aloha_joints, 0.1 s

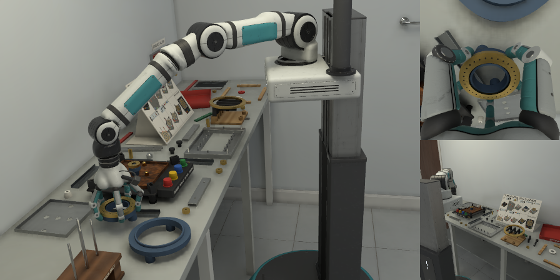R joints -37 80 44 0 56 31, 628 434 55, 0 -1 -100, 99 11 0, 99, tips 0 -58 146, 54 -18 146, 34 46 146, -34 47 146, -56 -19 147. Torso joints 869. Base. Camera 202 1596 735, 11 -92 -37, -99 -8 -8
[-0.652, 1.389, 0.771, -0.002, 0.985, 0.546, 0.63, 0.000, -0.058, 0.146, 0.054, -0.018, 0.146, 0.034, 0.046, 0.146, -0.034, 0.047, 0.146, -0.056, -0.019, 0.147, 0.869, 0.000, 0.000, 0.000]

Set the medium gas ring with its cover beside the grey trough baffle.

[-0.653, 1.427, 0.739, 0.000, 0.973, 0.544, 0.53, 0.000, -0.023, 0.136, 0.002, 0.000, 0.123, 0.002, 0.002, 0.123, -0.001, 0.002, 0.123, -0.003, 0.001, 0.124, 0.869, 0.000, 0.000, 0.000]
